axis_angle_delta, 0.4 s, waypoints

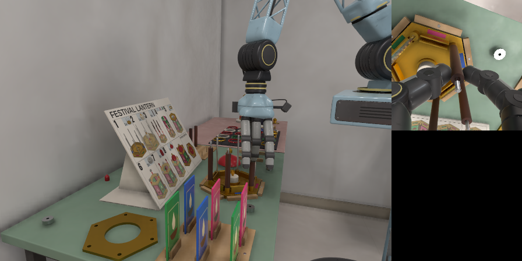R 356 337 131, -3 6 -100, -50 87 6, 11, tips 0 -18 175, 30 94 176, 0 16 178, -30 95 177. Camera 88 1027 357, 55 -81 -21, -82 -57 0

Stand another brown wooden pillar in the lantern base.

position: 0.0 0.0 0.7; gripper: 1.6; thumb: 0.0 -0.4 0.0; index: 0.0 0.0 0.0; middle: 0.0 0.4 0.0; ring: 0.0 0.1 0.0
